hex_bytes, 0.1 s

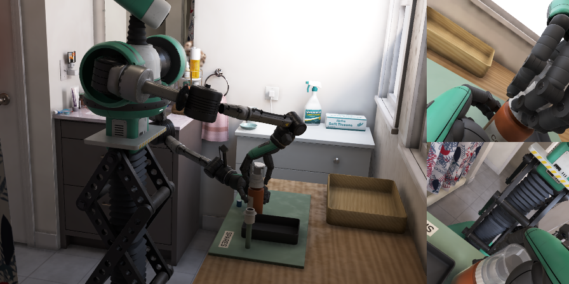R 163 545 1505, 0 100 1, -98 -1 18, 40, tips 15 20 124, 22 75 125, 4 75 125, -12 68 122, -28 70 109. L 164 615 1509, 17 33 -93, -98 0 -18, 45, tips 15 -15 124, 24 -74 125, 6 -75 125, -10 -43 56, -22 -42 51. Base. Camera 1529, 1 27 96, 100 -4 0

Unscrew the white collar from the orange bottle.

800800800800800800BC7800800800800800800800800800800800800800800800800800800800800800B1D800800800800800800800800800800800800800800800800800800
